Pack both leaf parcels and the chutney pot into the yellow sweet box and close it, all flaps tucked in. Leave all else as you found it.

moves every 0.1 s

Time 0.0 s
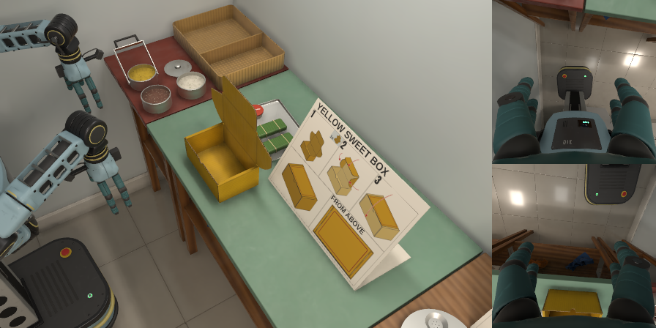C549 R410724426500600500439500579112t519434631i519566631m481566631r481434631e366690368 L376714509500600500561500420112t519566631i519434631m481434631r481566631e304682516

R499499500 L498500500
R498498500 L498498500
R498494500e500494500 L498493500e501495500
R498487500e500488500 L499487500e501488500
R499480500e501480500 L499480500e501480500
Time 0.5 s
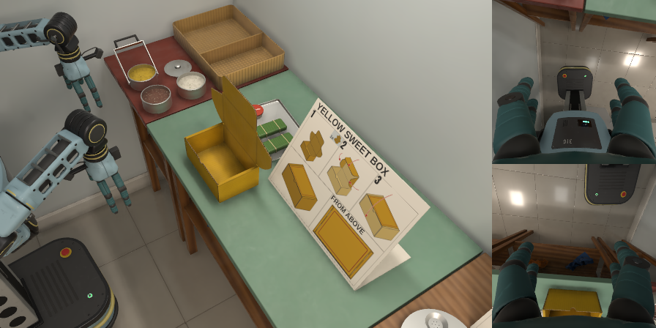C549 R410722426500600500439500579112t519434631i519566631m481566631r481434631e366689368 L376712508500600500561500420112t519566631i519434631m481434631r481566631e304681516

R499473500e501475501 L499474501e501475500
R499468500e500471502 L498468501e502473499
R498467501e500470502 L498467500e502473499
R498467501e500470502 L498467500e502473499
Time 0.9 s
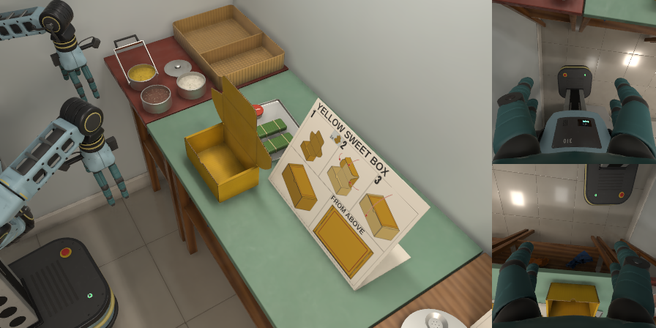C549 R410713426500600500439500579112t519434631i519566631m481566631r481434631e366680368 L376703509500600500561500420112t519566631i519434631m481434631r481566631e304672515

R498468500e500471501 L499469500e502473500
R499471500e500472500 L499472500e501472500
R499472500e500472500 L499472500e500472500
R499472500e500472500 L498472500e500472500
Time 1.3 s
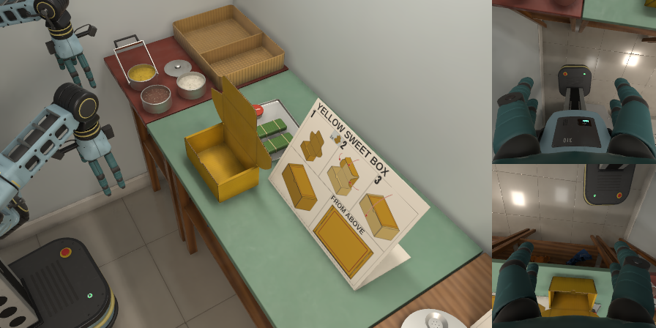C549 R410703426500600500439500579112t519434631i519566631m481566631r481434631e366671368 L377694508500600500561500420112t519566631i519434631m481434631r481566631e304663515

R498471500e500472501 L498471500e501472500
R498472500e501472500 L498472501e500472500
R498470501e501471501 L498471501e501472500
R499471501e501472501 L498471500e501472500
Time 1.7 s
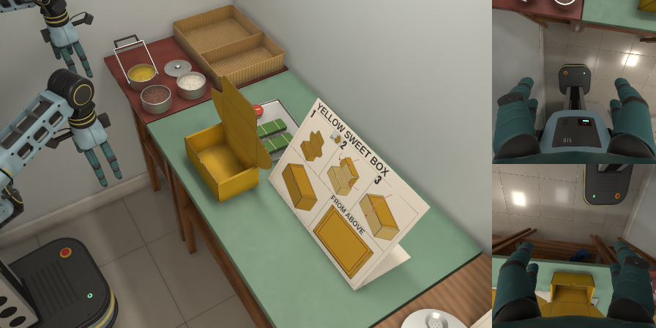C549 R410694426500600500439500579112t519434631i519566631m481566631r481434631e366662368 L376685509500600500561500420112t519566631i519434631m481434631r481566631e304654515

R499472500e501472500 L498472500e501472500
R498472500e500472500 L499473500e500472500
R498472500e500472500 L499472500e500472500
R498471500e500472500 L498472500e500472500
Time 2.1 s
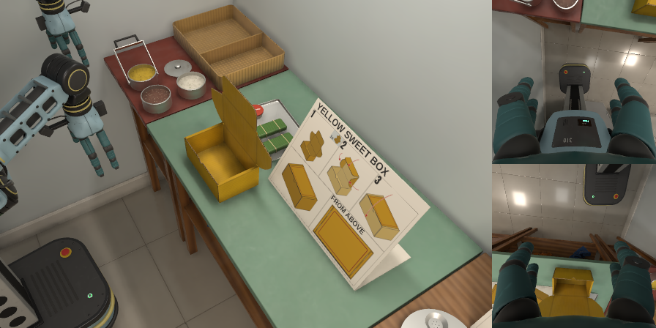C549 R410686426500600500439500579112t519434631i519566631m481566631r481434631e366653368 L376677509500600500561500420112t519566631i519434631m481434631r481566631e304645515

R498473500e501472500 L498473500e500472501
R499476500e501473499 L498476501e499471502
R499482500e501478498 L498482501e499476502
hold
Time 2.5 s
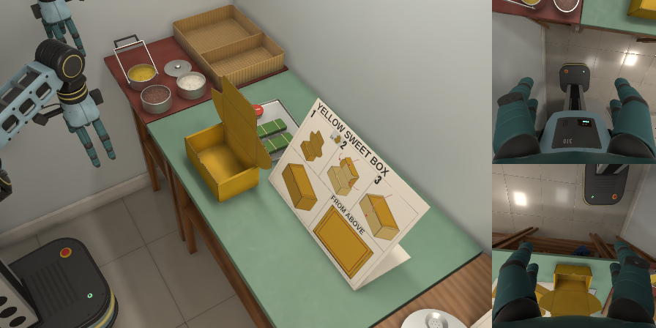C549 R410677426500600500439500579112t519434631i519566631m481566631r481434631e366644368 L376668509500600500561500420112t519566631i519434631m481434631r481566631e304636516

L498495500
hold
R498498501
hold
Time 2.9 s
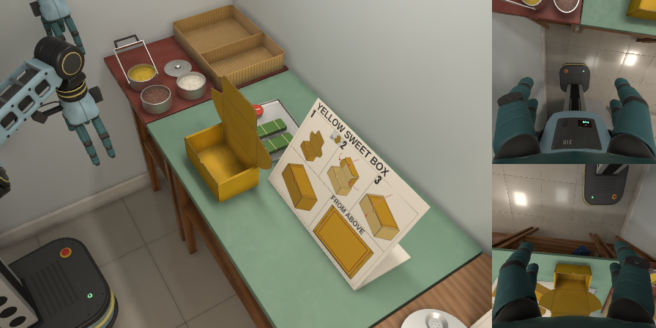C549 R410676426500600500439500579112t519434631i519566631m481566631r481434631e366643368 L376667509500600500561500420112t519566631i519434631m481434631r481566631e304635516

hold
hold
hold
R500499497501499500500
R503501489505495501500e501509489
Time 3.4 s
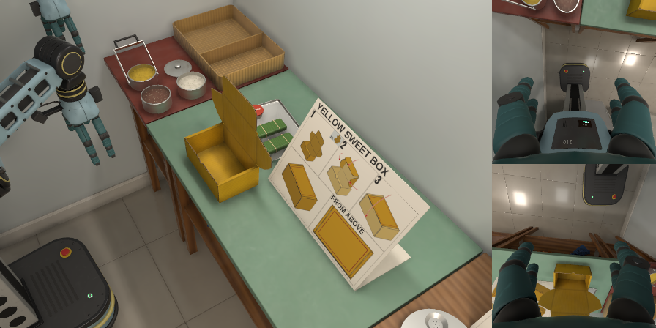C549 R410676426500600501439499579112t519434631i519566631m481566631r481434631e366643368 L376667509500600500561500420112t519566631i519434631m481434631r481566631e304635516

R507505478510488503500e502520478
R512512467516480505500e505534467
R515522462523470506500e510549460
R517534466528460505500e517562460
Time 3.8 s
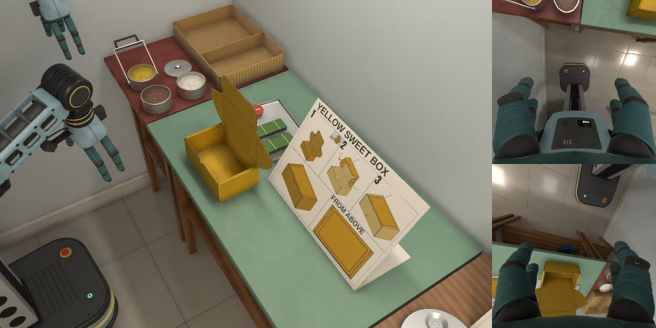C549 R413679418493599516426485565112t519434631i519566631m481566631r481434631e367653358 L376667509500600500561500420112t519566631i519434631m481434631r481566631e304635516

R516545479532450503500e525572466
R513553498534441499500e535577478
R507555519535435496500e543575493
R501551538534432492500e549568508
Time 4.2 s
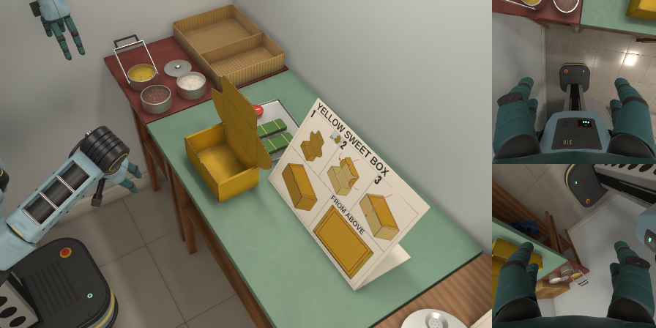C549 R418697415470585543405470492112t519434631i519566631m481566631r481434631e376676349 L376667508500600500561500420112t519566631i519434631m481434631r481566631e303635516

R495542549531434489500e551555520
R491532553527440488500
R488522548522449488500
R488514537516462491500e529517524
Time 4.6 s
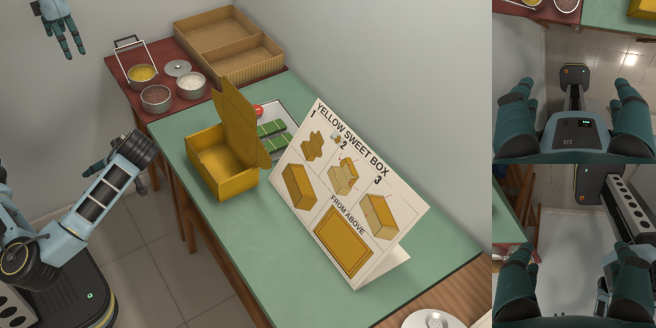C549 R416707430452577542425490434112t519434631i519566631m481566631r481434631e392692356 L377667509500600500561500420112t519566631i519434631m481434631r481566631e303635516

R491508523510476494500e517509516
Re508502508 Le501498500
hold
hold
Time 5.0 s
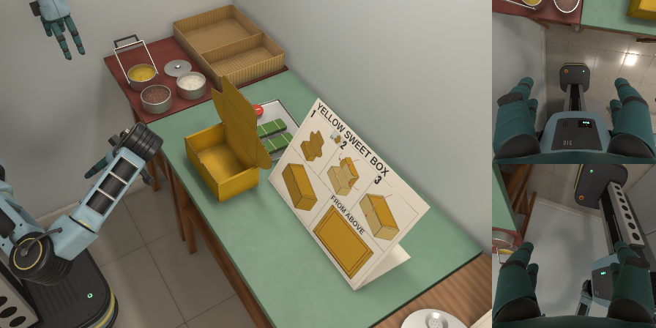C549 R414709435448576538441500420112t519434631i519566631m481566631r481434631e396694360 L376667508500600500561500420112t519566631i519434631m481434631r481566631e303634516

hold
hold
hold
B501499499
B505496498
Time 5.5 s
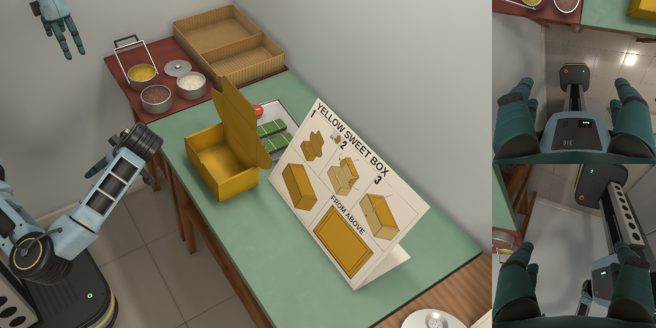C549 R414709435448576538440500420112t519434631i519566631m481566631r481434631e396694360 L376667508500600500561500420112t519566631i519434631m481434631r481566631e303634516

B512492495
B520486491
R502501501500500500500 B527481487
B533477485
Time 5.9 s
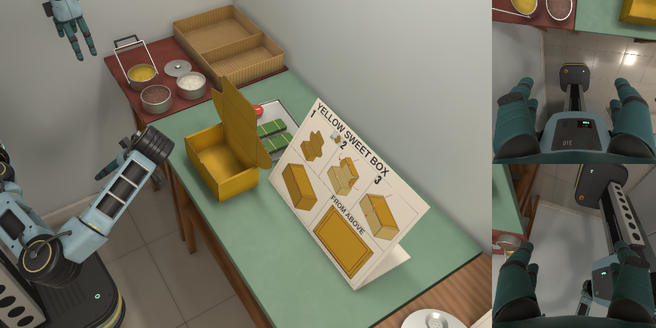C549 R423709433449576540438500421112t519434631i519566631m481566631r481434631e404694358 L388667507500600500558500419112t519566631i519434631m481434631r481566631e315634516

B539473483
B544469480
B548466478
B551463477
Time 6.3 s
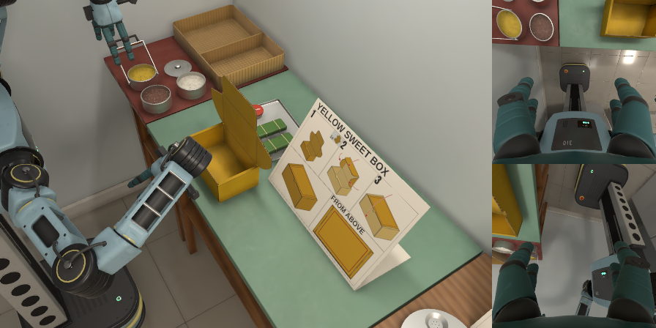C549 R446709426452576543434500425112t519434631i519566631m481566631r481434631e422694352 L415667502500600500553500416112t519566631i519434631m481434631r481566631e343634515

B553461475
B555460474
B556460474
B555461475
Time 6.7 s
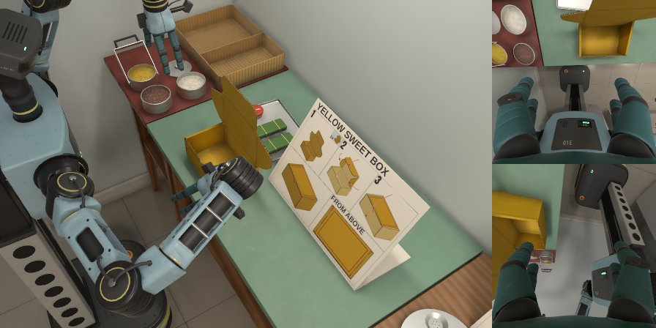C549 R474709414455576546428500431112t519434631i519566631m481566631r481434631e444694343 L449667492500600500547500412112t519566631i519434631m481434631r481566631e378634512

B554462476
B552463476
B549465477
B545468480
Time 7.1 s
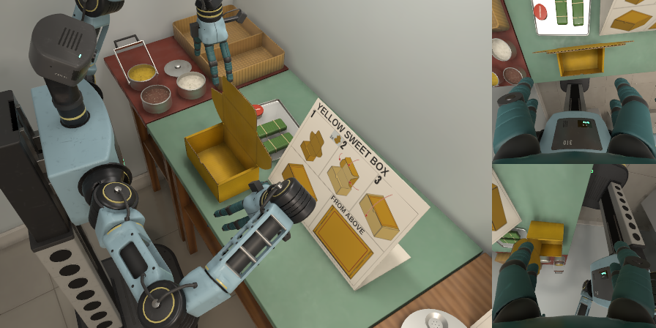C549 R500709402459576550423500436112t519434631i519566631m481566631r481434631e464694333 L481667482500600500540500408112t519566631i519434631m481434631r481566631e411634506

B540472482
B534476484
B528480487
B522484490
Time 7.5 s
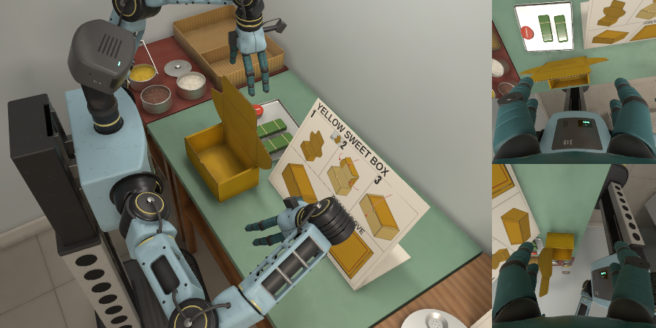C549 R516709393461576551420500440112t519434631i519566631m481566631r481434631e477693325 L500667474500600500536500407112t519566631i519434631m481434631r481566631e433633501

B515490493
B507495497
hold
L496499502
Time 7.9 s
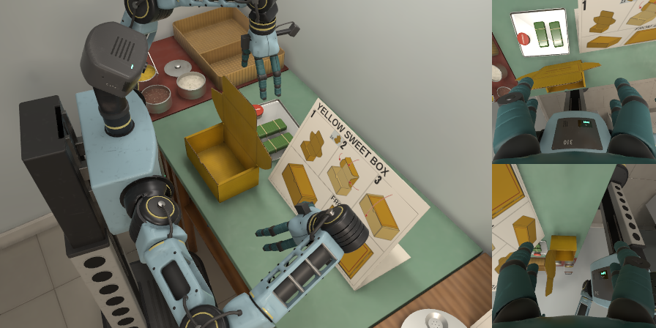C549 R521709390462576552419500441112t519434631i519566631m481566631r481434631e481693323 L507667471500600500534500406112t519566631i519434631m481434631r481566631e438633500

hold
hold
R503501501t500501500i500499500m500499500r500501500 L502502501500499500500
R513500505t500512500i500488500m500488500r500512500 L505509509500492500500e505504509
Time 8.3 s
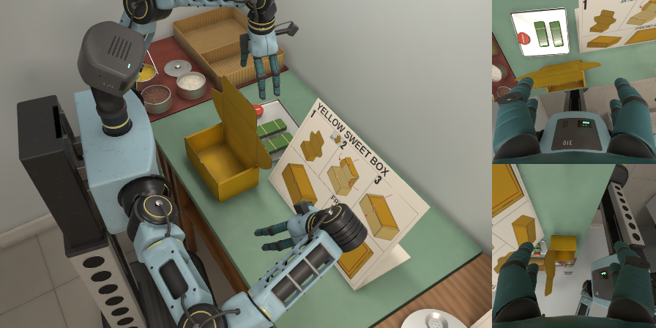C549 R521709390462576552419500441112t519434631i519566631m481566631r481434631e481694323 L507667471500600500535500406112t519566631i519434631m481434631r481566631e439634499

R524499510 L509519519500484500500e509507519
R536499515t500511500i500489500m500489500r500511500 L516533530500474500500e514513529
R541500518t500510499i500490499m500490499r500510499 L521545539500466500500e516518537
R534500515t500511500i500489500m500489500r500511500 L521553544500461500500e513519539
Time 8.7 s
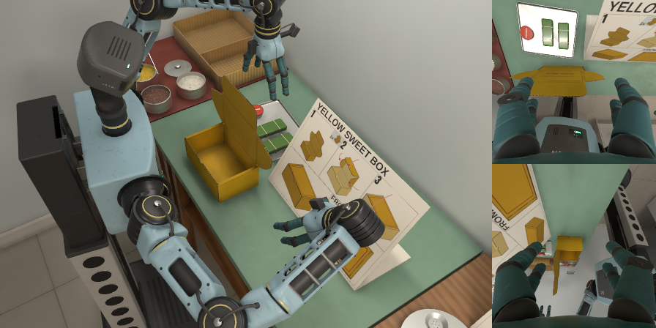C549 R531709393461576552420500441088t519448631i519552631m481552631r481448631e491697330 L511676478499600500556501417112t519566631i519434631m481434631r481566631e442637507

R522500510t500511500i500489500m500489500r500511500 L517557546500458499500e510520540
R510499505t500512500i500489500m500489500r500511500 L511559545500458499500e508522541
Rt500511500i500489500m500489500r500511500 L507561544500457499500e507526541
Rt500505500i500490500m500490500r500510500 L505564543500457500500e507529541
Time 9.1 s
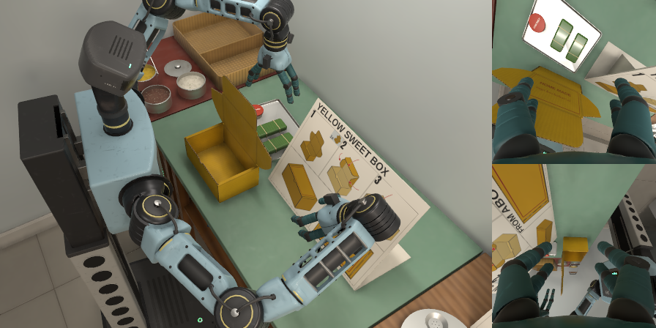C549 R537709395461576552419500441061t519463631i519540631m481540631r481460631e496698334 L517695493500600500588500452112t519566631i519434631m481434631r481566631e445644521

Rt500504500i500496500m500496500r500504500 L503566542500457500500e506530538
Rt500501500 L502567540501458500500e505532536
Rt500509498i500489498m500489498r500511498 L500568538501458499500e504535534
Rt500501500i500499500m500499500r500501500 L500569535501459499500e505536530
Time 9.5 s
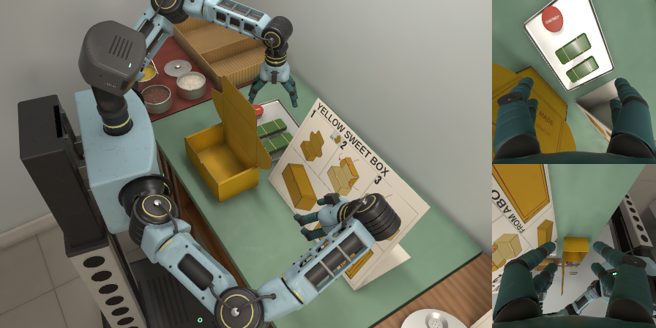C549 R537709396462576552419500441051t519467631i519534631m481534631r481466631e496698334 L518716506499600500600500497112t519566631i519434631m481434631r481566631e446654533

Rt500508499i500487498m500487498r500513498 L500568532500460499500e506538527
Rt500497500i500503500m500503500r500497500 L501560527500465500500e506533519
Rt500497500 L501550521500471500500e506528514
L500533514500481500500e504519508
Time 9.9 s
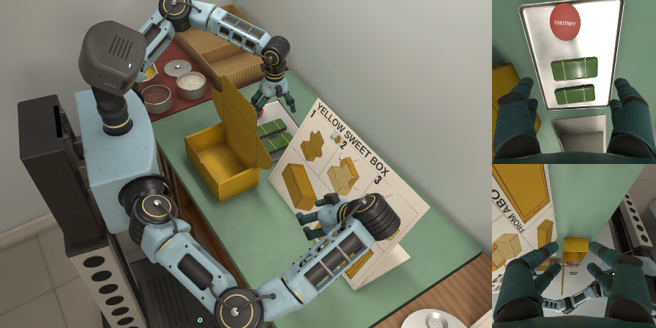C549 R537709396462576552419500441045t519469630i519530631m481530631r481470631e496698334 L519737515499600500593501537112t519566631i519434631m481434631r481566631e448665540

Le502511505
hold
hold
hold
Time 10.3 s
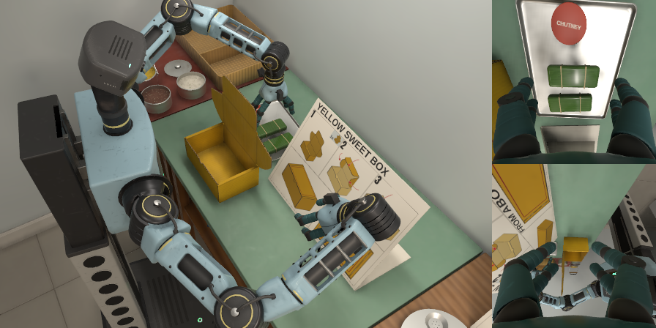C549 R537709396462576552419500441050t519467631i519533631m481533631r481467631e496698334 L519741517500600500589501545112t519566631i519434631m481434631r481566631e449667542

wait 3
R497498501 L498499500
hold
hold
L498499501
hold
hold
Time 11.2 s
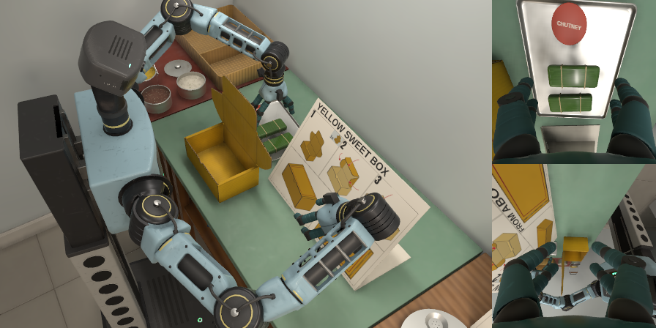C549 R537709396462576552419500441050t519467631i519533631m481533631r481467631e496698334 L519741517500600500589500545112t519566631i519434631m481434631r481566631e448667542

L498508502
L498517503500500499500
L497525503500501499500e504514504
L497528503e504519506
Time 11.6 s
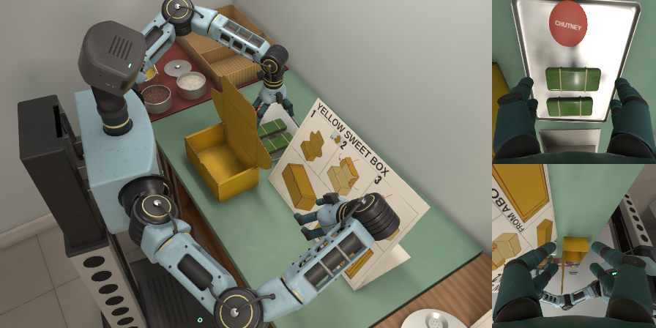C549 R537709396462576552419500441050t519467631i519533631m481533631r481467631e496698334 L519745517500600500589500545112t519566631i519434631m481434631r481566631e449669542

L497527502e505519505
L498524501
L499520501
L499517500
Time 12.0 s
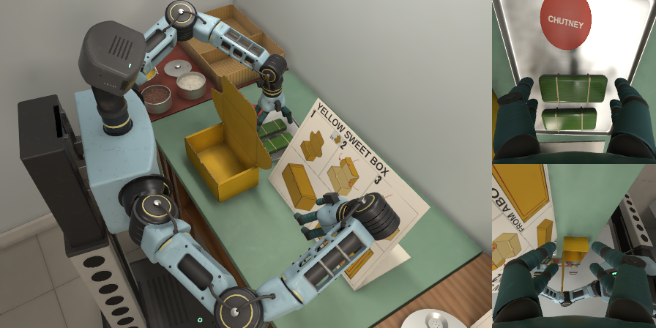C549 R537709396462576552419500441050t519467631i519533631m481533631r481467631e496698334 L518753518500600500590500544112t519566631i519434631m481434631r481566631e450674544

L499511500
hold
hold
hold
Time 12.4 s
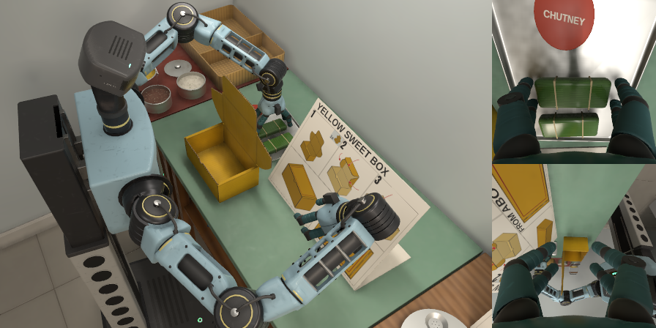C549 R537709396462576552419500441050t519467631i519533631m481533631r481467631e496698334 L518756518500600500590500544112t519566631i519434631m481434631r481566631e450675544

hold
Lt500495500i500505500m500505500r500495500
hold
Lt500495500i500505500m500505500r500495500
Lt500499501i500502501m500502501r500499501
Lt500494502i500510503m500510503r500491503
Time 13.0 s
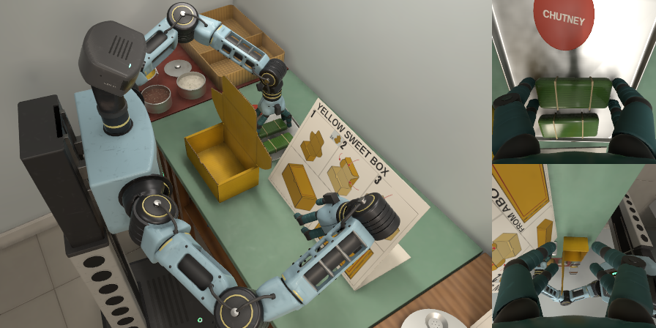C549 R537709396462576552419500441050t519467631i519533631m481533631r481467631e496698334 L518756518500600500590500544110t519563631i519437631m481437631r481563631e450675544

Lt500488504i500519505m500519505r500482505
Lt500485503i500524504m500524504r500476504
Lt500485503
L499496501i500522504m500522504
L499488501
L501475506500497500500
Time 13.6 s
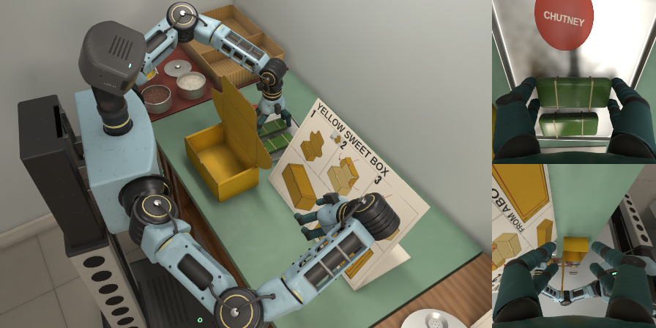C549 R537709396462576552419500441050t519467631i519533631m481533631r481467631e496698334 L518755518500600500590500544106t519561632i519439632m481439632r481561632e450675544

L504462514501493500500
L504452524500487500500
L500446534500482500500
L489442536500478500500
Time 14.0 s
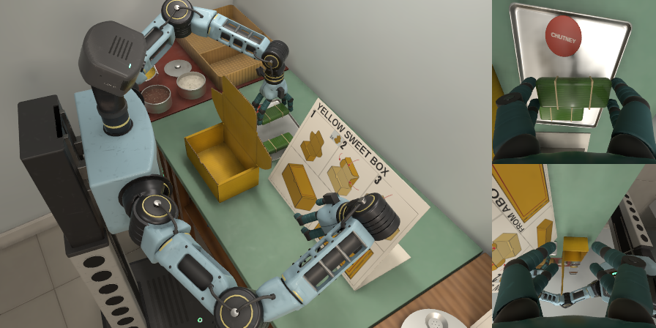C549 R537709396462576552419500441050t519467631i519533631m481533631r481467631e496698334 L520742524500600500584500555106t519561632i519438632m481438632r481561632e447671545

L475438533500477500500
L461436525500477500500
L451436517500478500500e453478513
L444438509500479501500e450480511
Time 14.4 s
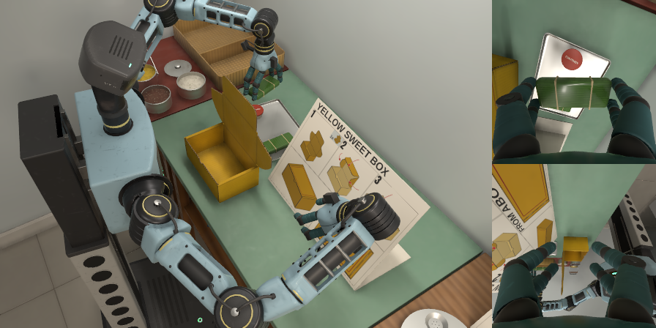C549 R537709396462576552419500441050t519467631i519533631m481533631r481467631e496698334 L512724533501600500570499572106t519561632i519438632m481438632r481561632e434664550

L440441502500480501500
L437445495500481502500
L435448490500481502500
L433452482500481502500
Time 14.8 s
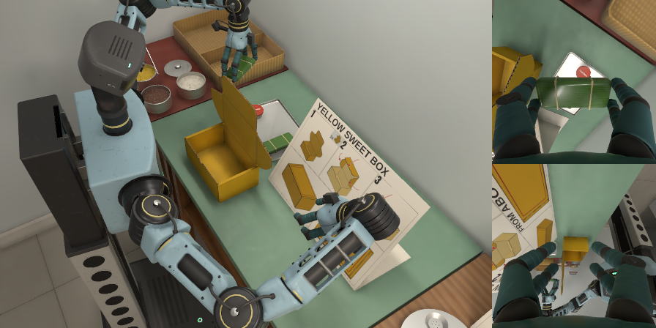C549 R537709396462576552419500441050t519467631i519533631m481533631r481467631e496698334 L493705533502600500552499585106t519561632i519438632m481438632r481561632e417660553

L433458474500480502500e461506507
L435467464500479502500
L441479454500477502500e479505503
L451495445500477502500e489500500
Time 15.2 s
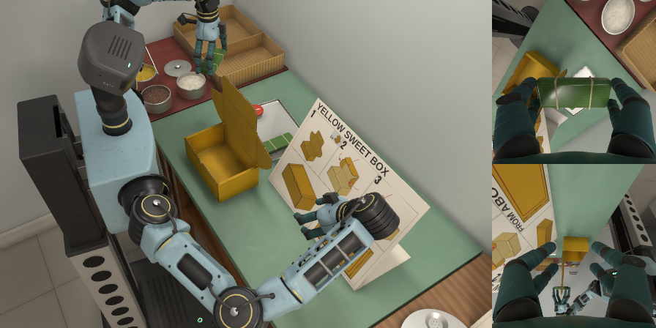C549 R537709396462576552419500441050t519467631i519533631m481533631r481467631e496698335 L470692523501600501528499596106t519561632i519438632m481438632r481561632e405662555

L465512438499477501500e501495497
L480527435499478502500e514489494
L494540435499481501500
L506549438498483501500
